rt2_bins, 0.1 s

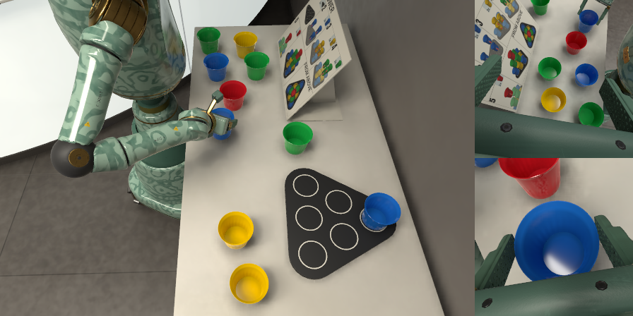R 251 -231 78, 35 66 -66, 88 -47 -1, 87. L 389 213 444, 4 -76 -65, -99 5 -11, 110. Base. Camera 249 -931 899, 4 55 -83, 100 -9 -1

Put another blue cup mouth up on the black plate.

0 138 118 135 128 128 117 66 128 128 128 128 128 128 0 128 128 128
